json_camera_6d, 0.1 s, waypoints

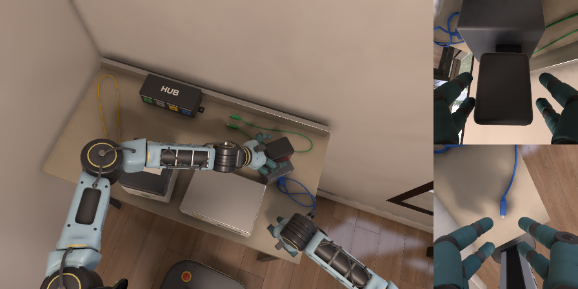R 207 281 963, 5 33 94, 66 70 -28, 30, tips 18 -23 131, 19 23 131, -19 23 131, -19 -23 131. L 174 28 1001, 70 -4 71, -40 -85 35, 82, tips 19 49 131, 19 -49 131, -19 -49 131, -19 50 131. Base. Camera 1084, 0 -37 -93
{"right": {"position": [0.207, 0.281, 0.963], "rotation": [0.748, -0.638, 0.180, 0.661, 0.696, -0.281], "gripper": 0.030, "thumb": [0.018, -0.023, 0.131], "index": [0.019, 0.023, 0.131], "middle": [-0.019, 0.023, 0.131], "ring": [-0.019, -0.023, 0.131]}, "left": {"position": [0.174, 0.028, 1.001], "rotation": [-0.593, 0.527, 0.609, -0.398, -0.849, 0.347], "gripper": 0.082, "thumb": [0.019, 0.049, 0.131], "index": [0.019, -0.049, 0.131], "middle": [-0.019, -0.049, 0.131], "ring": [-0.019, 0.050, 0.131]}, "base": [0.000, 0.000, 0.000]}

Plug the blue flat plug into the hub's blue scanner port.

{"right": {"position": [0.207, 0.281, 0.963], "rotation": [0.749, -0.637, 0.181, 0.660, 0.696, -0.281], "gripper": 0.030, "thumb": [0.018, -0.023, 0.131], "index": [0.019, 0.023, 0.131], "middle": [-0.019, 0.023, 0.131], "ring": [-0.019, -0.023, 0.131]}, "left": {"position": [0.186, 0.027, 1.013], "rotation": [-0.591, 0.528, 0.610, -0.401, -0.848, 0.346], "gripper": 0.071, "thumb": [0.019, 0.044, 0.131], "index": [0.019, -0.044, 0.131], "middle": [-0.019, -0.044, 0.131], "ring": [-0.019, 0.044, 0.131]}, "base": [0.000, 0.000, 0.000]}
